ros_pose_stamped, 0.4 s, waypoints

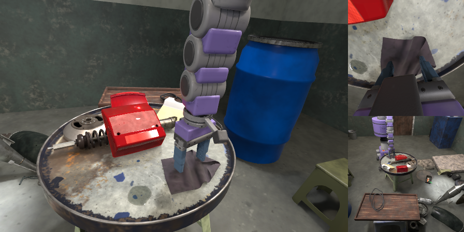R 534 22 531, 0 0 -100, 16 -99 0, 71. Base. Camera 213 280 870, 76 -46 -46, -48 -87 8
pose: {position: {x: 0.5345, y: 0.0222, z: 0.5307}, orientation: {x: -0.997, y: -0.083, z: -0.002, w: 0.001}}
gripper: {position: 0.0710}
base: {forward: 0.0000, left: 0.0000, turn_left: 0.000}

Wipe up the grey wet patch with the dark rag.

pose: {position: {x: 0.5350, y: 0.0222, z: 0.5143}, orientation: {x: -0.997, y: -0.083, z: -0.002, w: 0.001}}
